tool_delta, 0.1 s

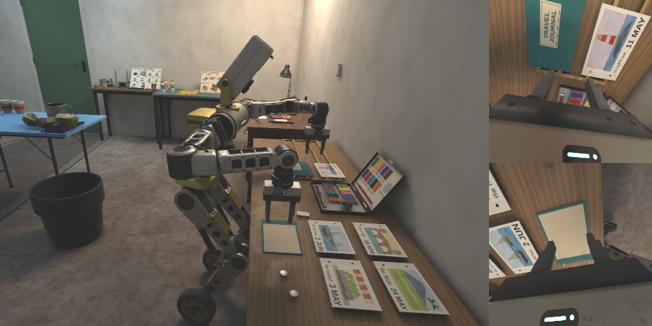R 129 499 770, 0 100 0, -100 0 5, 60. L 359 464 1313, 0 100 0, 100 0 -4, 60. Base. Camera 596, 2 38 93, 100 -4 0

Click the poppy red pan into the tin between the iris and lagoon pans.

done
